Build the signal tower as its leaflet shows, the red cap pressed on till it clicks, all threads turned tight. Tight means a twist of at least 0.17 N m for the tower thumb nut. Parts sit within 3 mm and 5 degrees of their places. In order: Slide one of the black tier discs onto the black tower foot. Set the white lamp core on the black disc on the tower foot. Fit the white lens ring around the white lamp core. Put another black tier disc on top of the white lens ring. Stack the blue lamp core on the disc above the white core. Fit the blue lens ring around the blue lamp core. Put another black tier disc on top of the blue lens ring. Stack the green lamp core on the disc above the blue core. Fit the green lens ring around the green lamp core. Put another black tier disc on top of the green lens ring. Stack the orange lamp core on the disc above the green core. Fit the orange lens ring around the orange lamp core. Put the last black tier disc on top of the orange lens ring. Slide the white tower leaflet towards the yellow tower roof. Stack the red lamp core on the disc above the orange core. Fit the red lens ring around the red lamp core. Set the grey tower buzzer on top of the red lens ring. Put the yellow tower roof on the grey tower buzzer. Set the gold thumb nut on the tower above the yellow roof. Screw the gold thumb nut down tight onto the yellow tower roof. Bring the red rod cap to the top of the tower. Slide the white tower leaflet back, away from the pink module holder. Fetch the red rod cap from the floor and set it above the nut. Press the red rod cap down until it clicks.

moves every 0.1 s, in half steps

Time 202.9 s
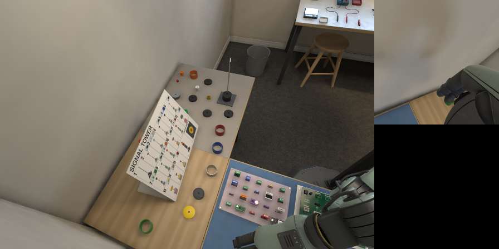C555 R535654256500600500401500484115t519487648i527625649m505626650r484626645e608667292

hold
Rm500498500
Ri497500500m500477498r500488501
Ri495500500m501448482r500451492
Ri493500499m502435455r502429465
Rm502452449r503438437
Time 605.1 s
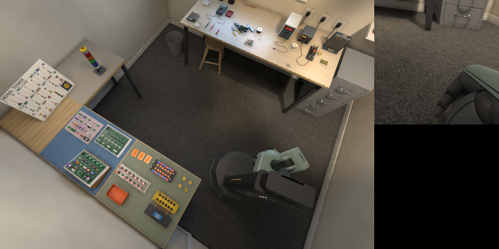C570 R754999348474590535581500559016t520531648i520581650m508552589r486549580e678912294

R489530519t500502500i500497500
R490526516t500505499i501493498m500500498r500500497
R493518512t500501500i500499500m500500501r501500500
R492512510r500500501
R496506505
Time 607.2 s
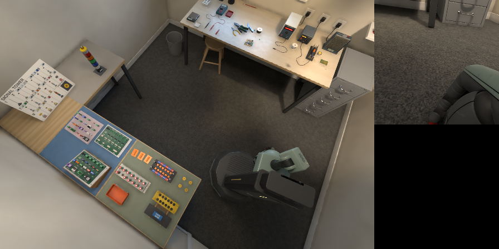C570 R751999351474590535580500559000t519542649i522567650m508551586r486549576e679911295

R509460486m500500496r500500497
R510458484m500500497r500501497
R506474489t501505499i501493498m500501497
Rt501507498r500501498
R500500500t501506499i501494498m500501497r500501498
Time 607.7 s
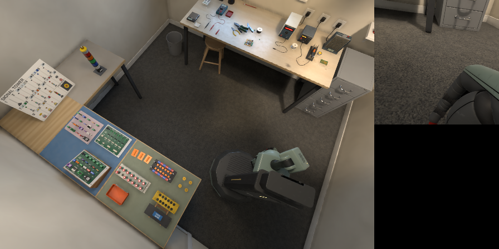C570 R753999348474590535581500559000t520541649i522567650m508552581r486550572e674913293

Rt501505498i500496498m500501499
Rt501505499
Rm500500501r500500501
Ri501495499
hold
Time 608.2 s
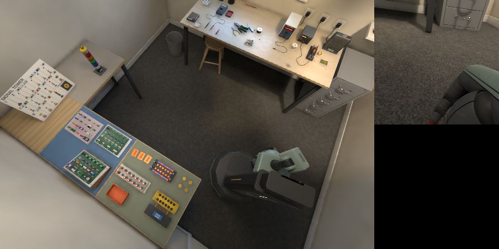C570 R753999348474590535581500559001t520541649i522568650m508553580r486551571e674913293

hold
hold
hold
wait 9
R500496500
R500490500e500490500
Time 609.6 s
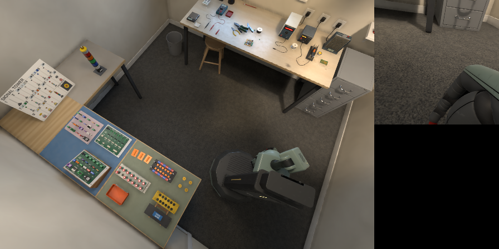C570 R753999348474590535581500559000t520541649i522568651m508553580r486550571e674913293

R500484500e502482501
R500478500e502476501
R500472500e500472500
R500466500e502464501
R500460500e500460500
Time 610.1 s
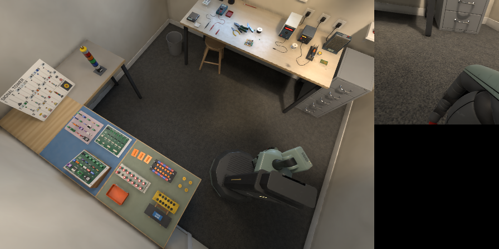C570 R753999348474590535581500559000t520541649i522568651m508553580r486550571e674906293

R500454500e498460499
R498450499e494460500
R498450499e494460498
R500458500e500458500
R502460501e502458501
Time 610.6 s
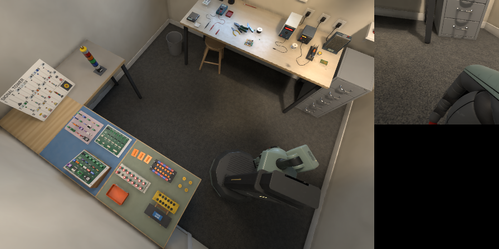C570 R753986348474590535581500559000t520541649i522568651m508553580r486550571e673895293

R500458500e502460501
R500458500e500460500
R500460500e500460500
R500460500e502460501
R500460500e500460500
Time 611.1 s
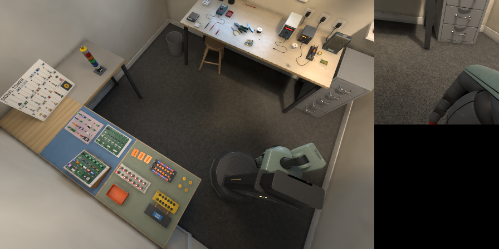C570 R753975348474590535581500559000t520541649i522568651m508553580r486550571e673884293

R500460500e500460500
R500462500e502460501
R500462500e502458501
R500458500e500458500
R500458500e500458500
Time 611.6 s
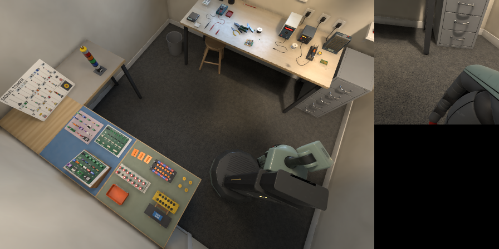C570 R753964348474590535581500559000t520541649i522568651m508553580r486550571e673872293

R500458500e500460500
R500458500e500460500
R500460500e500460500
R500462500e502460501
R500462500e502460501
